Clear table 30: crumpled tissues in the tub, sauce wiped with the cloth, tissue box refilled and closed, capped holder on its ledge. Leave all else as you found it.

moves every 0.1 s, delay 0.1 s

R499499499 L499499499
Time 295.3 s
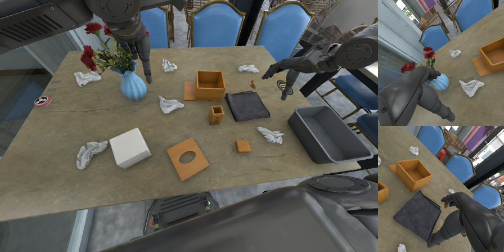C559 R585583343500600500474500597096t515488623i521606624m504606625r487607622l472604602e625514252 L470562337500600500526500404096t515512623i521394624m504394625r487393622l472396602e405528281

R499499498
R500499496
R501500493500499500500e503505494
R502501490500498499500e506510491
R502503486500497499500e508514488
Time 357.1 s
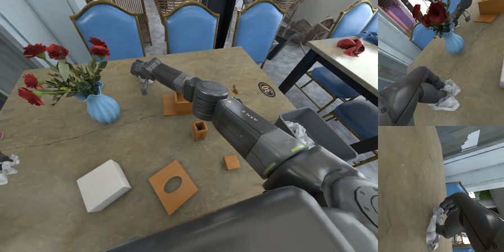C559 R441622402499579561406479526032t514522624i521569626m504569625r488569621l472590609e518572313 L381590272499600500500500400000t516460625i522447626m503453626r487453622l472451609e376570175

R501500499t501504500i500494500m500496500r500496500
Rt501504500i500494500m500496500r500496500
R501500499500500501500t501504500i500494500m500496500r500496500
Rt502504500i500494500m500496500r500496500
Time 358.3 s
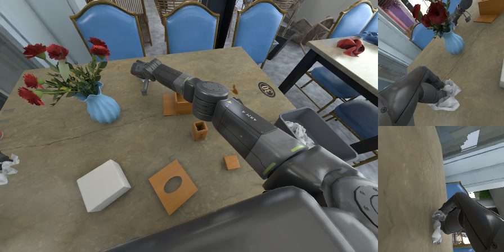C559 R441622402499579561406479526002t514533624i521548625m504553625r488554621l472590609e518572313 L381590272499600500500500400000t516460625i522447626m503453626r487453622l472451609e376570176

Rt502505500m500495500r500495500
Rt502506500m500496500r500495500
R501493497t502507500 L500499495500501500500
R501484493t502508499e516492510 L498498487500502500500
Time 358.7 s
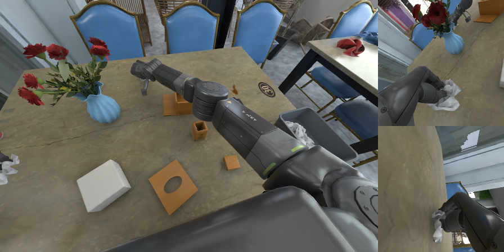C559 R441622402499579561406479526000t513536625i521549625m504548626r488548622l472590609e518572313 L381590272499600500500500400000t516460625i522447626m503453626r487453622l472451609e376570176

R501473489t502510497m500497498e525487515 L495498476500503500500
R502464484t503521492i499491496m501494496 L493497466500503499500
R503463483500500500500t505531486i498484493m501490495l500499500 L492497461500504499500
R502466486t505536482i497481491m501489494 L491497461499504500500e521520483
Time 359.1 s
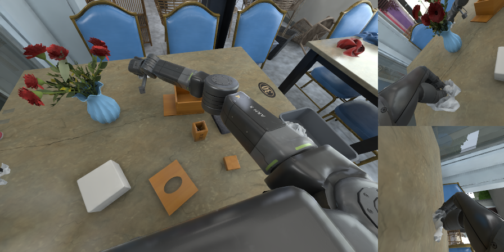C559 R441615398499579561406479526000t514538625i522550625m504548626r488547622l472590609e527569318 L379589264500600501497501400000t516460625i522447626m503453626r487453622l472451609e380574170

R501478490t506537480i497480490l500498500 L492497466499504500500
R500489495t506538479m501489493l500498501 L493498472
Ri497480490m501488493l500497501 L496498481500502500500
Lm502511494
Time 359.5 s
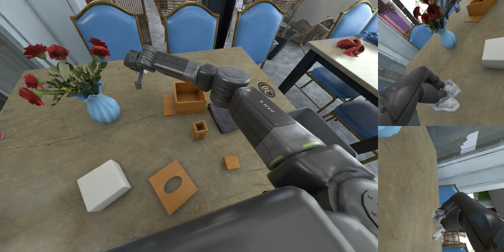C559 R441605394499579561406479526000t514539625i522550626m504548626r488547622l472588609e532565320 L375589252500600500492500400000t516460625i522447626m503453626r487453622l472451609e387581164

Rt506537480l501500500
Rl500501500 L501499499499500500500
hold
Rl500501500
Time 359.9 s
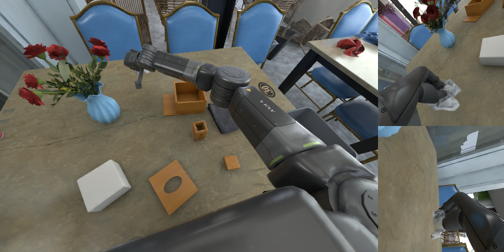C559 R441605394499579561406479526000t513540625i521551626m502547625r488546621l472587610e532565320 L374589249500600500491500400000t516460625i522447626m503453626r487453622l472451609e389582163

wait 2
R502498498 L502498500
R503498498 L502498499
hold
L502498499
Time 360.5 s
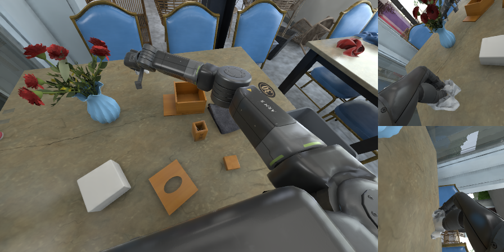C559 R441605394499579561406479526000t513540625i521551626m502547625r488546621l472588610e533565320 L375589249500600500491500400000t516460625i522447626m503453626r487453622l472451609e389581163

hold
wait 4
B500499499
B498494495
B494485488
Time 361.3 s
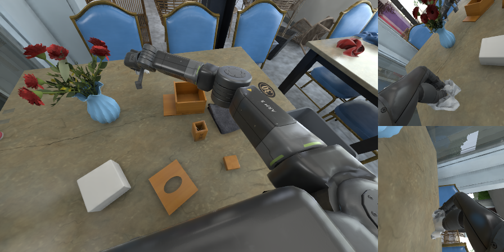C559 R441605394499579561406479526000t513540625i521551626m502547625r488546621l472588610e533565321 L375588249500600500491500400000t516460625i522447626m503453626r487453622l472451609e389581163

R503498499500500500500 B489474480
B484464472
B480455465
B477449459
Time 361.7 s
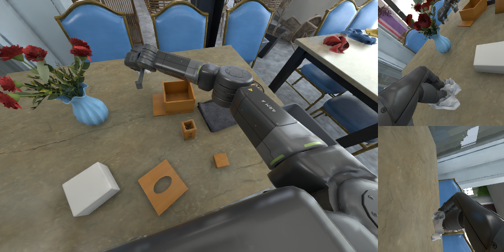C559 R442605394499579561406479526000t513540625i521551626m502547625r488546621l472588610e535565320 L376589249500600500491500400000t516460625i522447626m503453626r487453622l472451609e390581163

B474443455
B473440452
B472437450
B471436449
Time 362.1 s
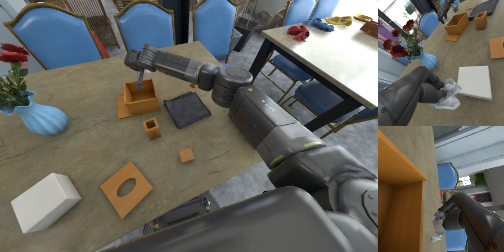C559 R442605394499579561406479526000t513540625i521551626m502547625r488546621l472588610e533565320 L375588249500600500491500400000t516460625i522447626m503452626r487453622l472451609e389581163

B472438451
B473441452
B476447457
B479452461
